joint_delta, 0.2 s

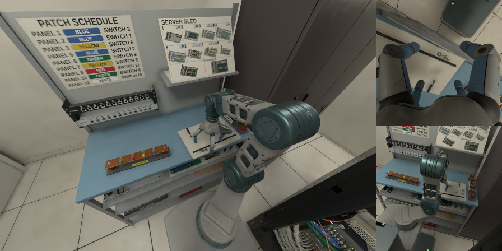R joints 57 -58 -12 130 0 62 -74, 402 -135 111, 0 0 -100, 26 97 0, 124, tips 0 -70 158, 74 0 158, 0 73 158, -73 0 158. Torso joints 550. Base. Camera 16 134 675, 67 -25 -70, -35 -94 0

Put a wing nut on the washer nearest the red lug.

R506480498489500513379480t500512500i489500500m500489500r511500500 B500500500
